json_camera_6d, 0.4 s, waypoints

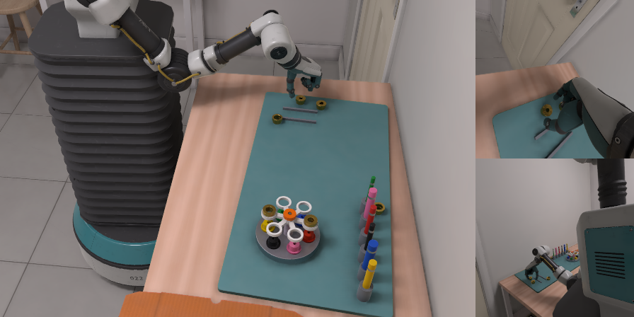R 185 -197 1530, 1 72 69, 88 -33 34, 29, tips 15 16 125, 15 77 125, 6 43 74, -10 40 66, -21 39 60. Base. Camera 970, 0 -72 -69
{"arm": {"position": [0.185, -0.197, 1.530], "rotation": [-0.478, -0.604, 0.637, 0.878, -0.333, 0.343], "gripper": 0.029, "thumb": [0.015, 0.016, 0.125], "index": [0.015, 0.077, 0.125], "middle": [0.006, 0.043, 0.074], "ring": [-0.010, 0.040, 0.066], "little": [-0.021, 0.039, 0.060]}, "base": [0.000, 0.000, 0.000]}

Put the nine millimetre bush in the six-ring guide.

{"arm": {"position": [0.184, -0.179, 1.546], "rotation": [-0.478, -0.605, 0.637, 0.878, -0.332, 0.344], "gripper": 0.018, "thumb": [0.015, 0.024, 0.125], "index": [0.015, 0.069, 0.125], "middle": [0.006, 0.043, 0.074], "ring": [-0.010, 0.040, 0.066], "little": [-0.021, 0.039, 0.060]}, "base": [0.000, 0.000, 0.000]}
